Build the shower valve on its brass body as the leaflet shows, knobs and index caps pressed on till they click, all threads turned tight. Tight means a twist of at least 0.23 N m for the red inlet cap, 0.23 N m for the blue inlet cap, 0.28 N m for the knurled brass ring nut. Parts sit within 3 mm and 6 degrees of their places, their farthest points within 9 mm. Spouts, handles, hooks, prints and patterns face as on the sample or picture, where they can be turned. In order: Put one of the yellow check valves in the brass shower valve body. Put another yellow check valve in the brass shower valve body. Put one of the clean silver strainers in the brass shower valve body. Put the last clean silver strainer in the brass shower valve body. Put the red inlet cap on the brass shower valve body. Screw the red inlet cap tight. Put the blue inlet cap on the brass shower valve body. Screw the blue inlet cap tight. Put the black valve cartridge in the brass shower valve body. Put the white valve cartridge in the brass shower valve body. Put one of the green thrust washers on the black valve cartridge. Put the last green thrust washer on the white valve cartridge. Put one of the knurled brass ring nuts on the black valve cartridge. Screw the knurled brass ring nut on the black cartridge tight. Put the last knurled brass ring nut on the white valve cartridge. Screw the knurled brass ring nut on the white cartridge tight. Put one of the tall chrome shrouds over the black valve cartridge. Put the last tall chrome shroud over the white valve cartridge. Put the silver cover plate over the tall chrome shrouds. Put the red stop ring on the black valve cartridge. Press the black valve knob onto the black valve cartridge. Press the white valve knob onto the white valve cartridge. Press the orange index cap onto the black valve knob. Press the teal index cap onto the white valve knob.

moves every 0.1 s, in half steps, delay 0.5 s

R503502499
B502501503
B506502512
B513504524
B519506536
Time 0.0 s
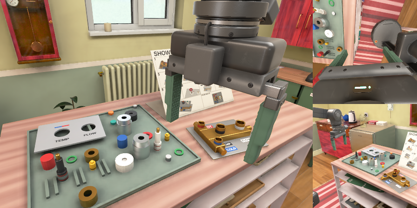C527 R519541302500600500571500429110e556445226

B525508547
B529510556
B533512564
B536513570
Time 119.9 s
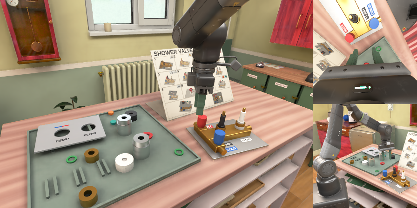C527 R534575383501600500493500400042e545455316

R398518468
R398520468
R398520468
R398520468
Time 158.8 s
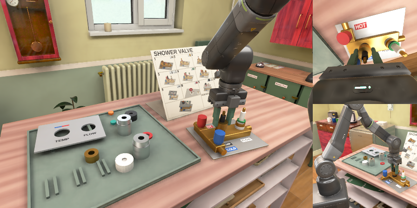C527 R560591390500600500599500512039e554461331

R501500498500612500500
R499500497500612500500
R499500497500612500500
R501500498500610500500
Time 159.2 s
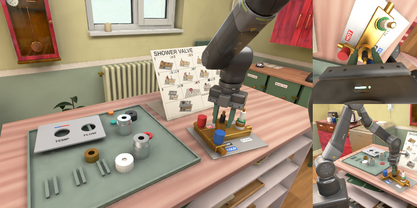C527 R561591390500600500576500435039e554462331

R501500498500610500500
R501500498500612500500
R501498498500612500500
R501498498500604500510
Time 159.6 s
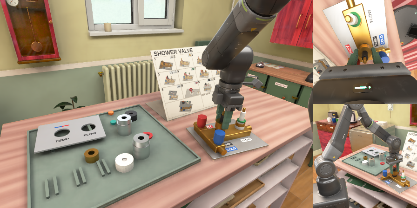C527 R561591390500600500503500400039e554462331

R501498498500566500508
hold
R501498498500504500500
hold
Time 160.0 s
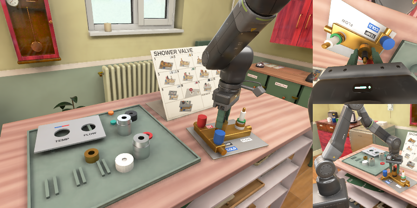C527 R561591390500600500429500430039e554462331

hold
R499502497500492500500
R499502497500454500500
R501502498500414500500
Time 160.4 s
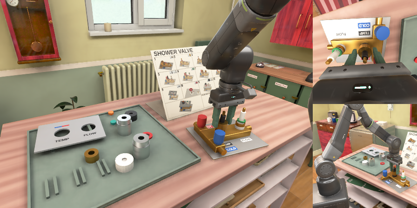C527 R561591390500600500407500462049e554461331

R501502498500394500500
R501502498500388500500
R499500497500388500500
R499500497500388500500
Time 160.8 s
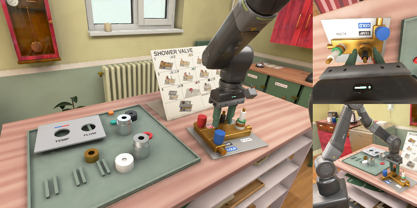C527 R561591390500600500410500457047e554461331

R501500498500390500500
R500502500500390500500
R500502500500388500500
R501502498500388500500
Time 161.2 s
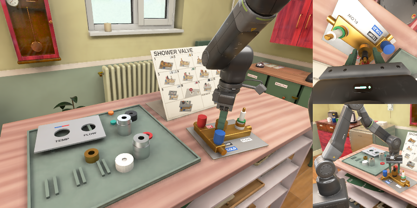C527 R561591390500600500466500406047e554461331

R501500498500390500500
R501500498500390500500
R499500497500388500500
R499502497500388500500
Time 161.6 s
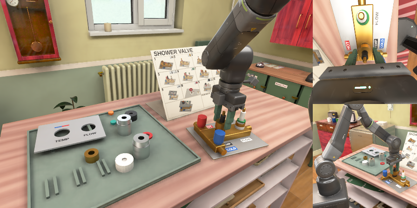C527 R561591390500600500536500407047e554461331

R501502498500388500500
R501502498500390500500
R501500498500390500500
R499500497500388500500
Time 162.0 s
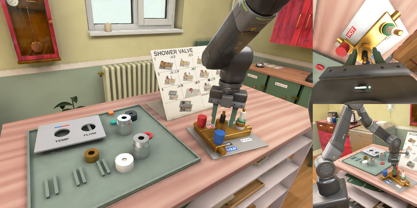C527 R561591390500600500596500473047e554461331

R501500498500388500500
R501502498500390500500
R501502498500390500500
R499500497500388500500
